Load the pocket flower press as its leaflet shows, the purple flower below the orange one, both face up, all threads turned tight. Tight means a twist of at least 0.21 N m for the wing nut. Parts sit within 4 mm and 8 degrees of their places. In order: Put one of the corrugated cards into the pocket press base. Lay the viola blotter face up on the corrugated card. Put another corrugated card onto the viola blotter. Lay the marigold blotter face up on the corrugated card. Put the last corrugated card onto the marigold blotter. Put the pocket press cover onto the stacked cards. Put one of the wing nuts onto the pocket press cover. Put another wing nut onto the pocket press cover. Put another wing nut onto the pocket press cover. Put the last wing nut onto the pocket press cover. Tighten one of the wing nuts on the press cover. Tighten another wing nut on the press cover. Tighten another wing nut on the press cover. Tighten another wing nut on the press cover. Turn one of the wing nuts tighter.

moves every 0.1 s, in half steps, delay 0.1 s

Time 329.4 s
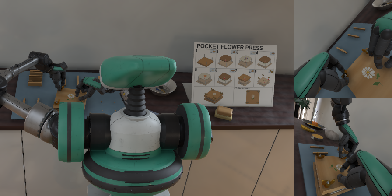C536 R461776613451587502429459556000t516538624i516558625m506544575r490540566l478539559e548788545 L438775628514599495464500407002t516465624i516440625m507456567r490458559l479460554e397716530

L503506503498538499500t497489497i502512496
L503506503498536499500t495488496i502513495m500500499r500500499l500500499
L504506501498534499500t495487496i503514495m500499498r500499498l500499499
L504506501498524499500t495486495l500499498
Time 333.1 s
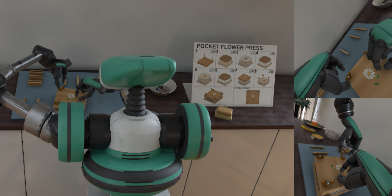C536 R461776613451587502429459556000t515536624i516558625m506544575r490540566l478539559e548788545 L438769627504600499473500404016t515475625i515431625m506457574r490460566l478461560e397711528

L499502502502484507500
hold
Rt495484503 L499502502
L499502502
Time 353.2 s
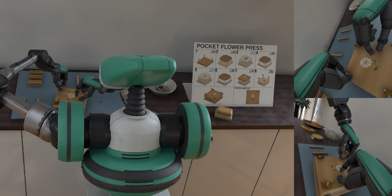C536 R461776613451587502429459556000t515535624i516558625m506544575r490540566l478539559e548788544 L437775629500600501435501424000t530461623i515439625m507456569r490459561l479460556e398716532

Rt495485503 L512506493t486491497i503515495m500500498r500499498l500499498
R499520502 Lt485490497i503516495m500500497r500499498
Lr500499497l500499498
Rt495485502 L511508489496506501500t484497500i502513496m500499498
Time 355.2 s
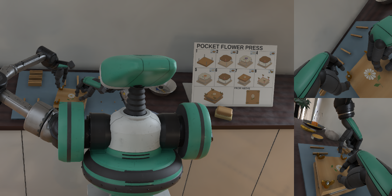C536 R461776613451587501429459556000t515536624i516558625m506544575r490540566l478539559e548788544 L439769628500600500471500404018t514476625i515430625m507456574r490460566l478460559e397711528

R499520504 L499500502t501497500i500502500
R499510502 L501498498502504499500t500491500i500508500e496498493
R498498501 L502494494507510496500t500494500e490500483
R498478501 L502496486512520493500t501491498i501509498m500500499r500500499l500500499
R500460500501500498500t497486501i499504500e478490513 L506498479515526490500t500498500i500502500m499500500r500500501l501500500
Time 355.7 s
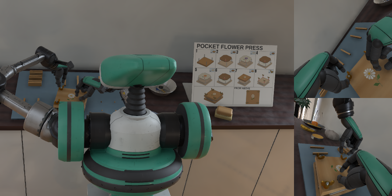C536 R461775613452587501428460557005t513531625i516558625m506544575r490540566l478539559e547786545 L439768627502600504466504406007t515469625i515438625m507456574r490460566l479461560e395712525

R503460490503494488500t501491500i499510500e478484521 L507500475518530486500t500497500i500503500l500500501
R505472483504486478500t503499499i499510500 L507500475518530486500i500502501m500500501l500500501
R504484478504484472500t503503499 L506500477518530486500t500492497i501508497m500500499r500500499l500500499
R504500476503482468500t502504499e505474541 L509502475518532486500t502480493i503519493m500500497r500500497l500500497
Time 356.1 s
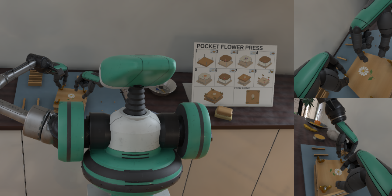C536 R462768611461592500421467551019t514521625i515567625m506544575r490540566l478539559e544782551 L440768622513598516448520417001t515465624i516442625m506456574r490460567l479461560e392718516

R505506474503482468500e511474544 L506502477519532484500t500499500i500501500m500500501r500500499l500500499
R507506475505482468500e509474542 L506504479518530486500t500503501i500498501m500500498r500499498l500500499
R506504477504482470500e504472538 L505512481515524490500m500500497r500499498l500499498
R504504478504484472500e503470536 L504518485511520491500t500504501i499496501m500500501r500500502l500500501
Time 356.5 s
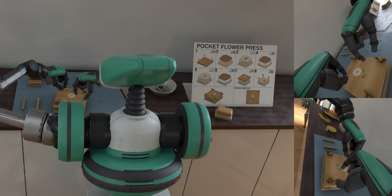C536 R464769605484599499409486539017t515524625i515569625m506544575r490540566l478539559e546777560 L442768618526593525434536434000t515461623i517446624m506456572r490460564l479461558e391723512

R503504480502486476500e501474527 L503526490506512493500m500500502r500500502
R504504486500490484500e499482518 L501530496r500500502l500500502
R502502492500494492500e499490510 L501526498i500499501m500500501
L500518500
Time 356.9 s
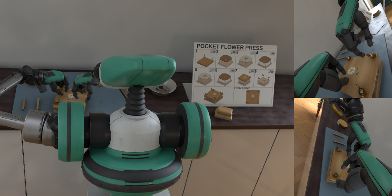C536 R465770602499600500405499531017t515524625i515569625m506544575r490540566l478539559e546773564 L443773616531591527431541440000t515464624i516443625m506456573r490460566l478461559e390725511

L500508500
Lt500501501
L502506501
Lt500503502
hold
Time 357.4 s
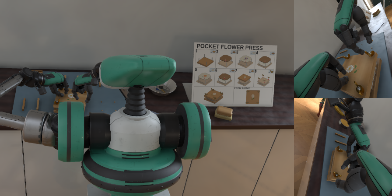C536 R465770602500600500405500530017t515524625i515569625m506544575r490540566l478539559e546773564 L442774616531591527431541440000t515462624i516442626m506456574r490460566l478461559e391725512

L502510499t499505502
L502514499t499505501
L502516501t499506501
L502518501
Lt500508502
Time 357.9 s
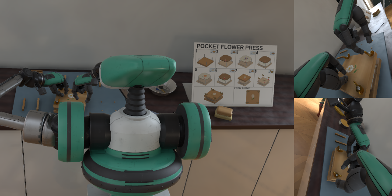C536 R465769602500600501405500530017t515524625i515569625m506544575r490540566l478539559e546773564 L442775616531591527431541440000t515460624i516442626m506456574r490460566l478461559e391725512

Lt500509502
Lt499511503
L504516501
Lt499512503
L504518501t499513503
L504516501
L504508501t499514503
L502498501
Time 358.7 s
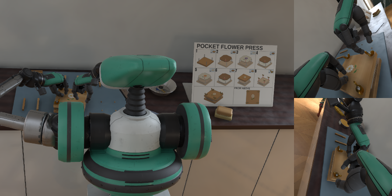C536 R465770602500600500405500530017t515524625i515569625m506544575r490540566l478539559e546773564 L442775616531591527431541440000t515461624i516442626m506456574r490460566l478461559e391725512

L502482501t500514503
L499468498t500513502
L494470490500498500500t500504500
L491488481500496500500t500493499
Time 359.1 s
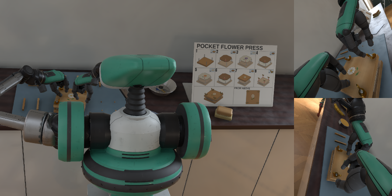C536 R465770602500600500405500530017t515524625i515569625m506544575r490540566l478539559e546773564 L443771616531591526431541440010t515474626i516442626m506456574r490460566l478461559e390725511

L492508483t501490498
L496524491500498500500
L497528497t500496499
L498526499
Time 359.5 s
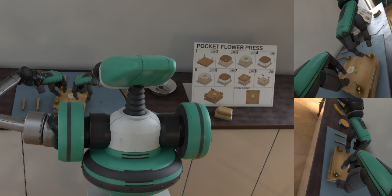C536 R465770602500600500405500530017t515524625i515569625m506544575r490540566l478539559e546773564 L441772613530591527432541439002t515466625i516442626m506456574r490460566l478461559e390725507

L500520500
L501516498
L502516501
hold
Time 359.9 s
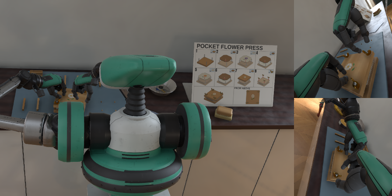C536 R465769602500600501405500530017t515524625i515569625m506544575r490540566l478539559e546773564 L440775613530591528432541439000t515460623i516442626m506456574r490460566l478461559e390726507

Lt500506502
Lt500508503
R499500502 Lt500509503
Lt499510503
Lt499511503
R499500504 Lt499512503
Lt499513503
